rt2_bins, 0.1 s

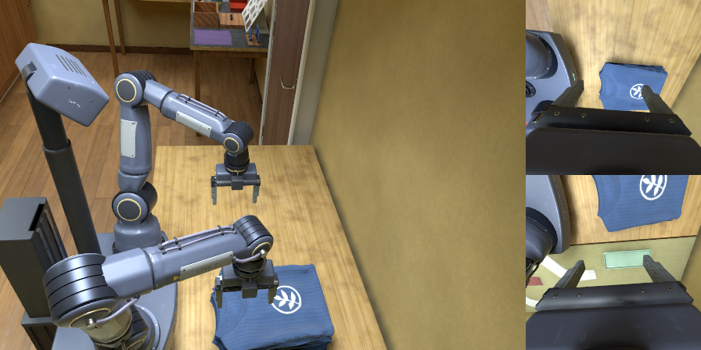R 351 -182 377, 1 0 -100, 100 1 1, 108. L 353 152 377, 0 0 -100, 100 1 0, 107. Base. Camera 250 -688 1206, 16 74 -65, 99 -13 9

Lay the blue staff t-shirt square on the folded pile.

0 121 126 129 128 128 128 5 121 130 129 128 128 128 6 128 128 128
